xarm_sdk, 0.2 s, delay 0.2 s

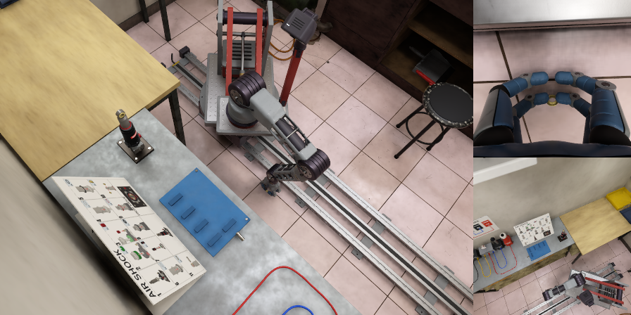R 477 187 6, 0 1 -100, 71 70 1, 8, tips 18 -12 131, 18 12 130, -18 13 131, -18 -13 131. Base. Camera 1178 -112 1907, -43 5 -90, 0 100 6
arm.set_servo_cartesian([476.8, 187.1, 5.6, 179.6, -0.3, 134.8])
arm.set_gripper_position(55)
arm.move_thumb(18.4, -12.3, 130.9)
arm.move_index(18.4, 11.9, 130.5)
arm.move_middle(-18.4, 12.7, 130.8)
arm.move_ring(-18.4, -13.0, 130.9)
base.move(0.0, 0.0, 0.0)

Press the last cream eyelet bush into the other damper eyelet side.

arm.set_servo_cartesian([476.8, 187.2, 4.1, 179.6, -0.3, 134.8])
arm.move_thumb(18.4, -12.2, 130.9)
arm.move_index(18.4, 12.2, 130.6)
arm.move_middle(-18.4, 1.8, 124.9)
arm.move_ring(-18.4, -1.9, 125.7)
base.move(0.1, 0.1, 0.0)
